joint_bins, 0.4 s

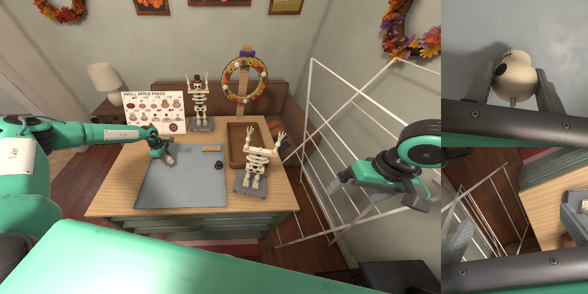R joints -23 123 19 136 107 -64 54, 389 -323 345, 0 0 -100, 0 100 0, 110. L joints 84 56 -120 81 -72 50 -73, 595 412 66, 1 -23 -97, -100 -3 -1, 49. Torso joints 730. Base. Head 11 47. Camera 133 15 746, 67 13 -73, 19 -98 0

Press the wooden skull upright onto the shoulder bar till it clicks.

129 128 128 128 129 127 127 255 141 112 112 142 64 149 196 89 126 128 128 128 128 128
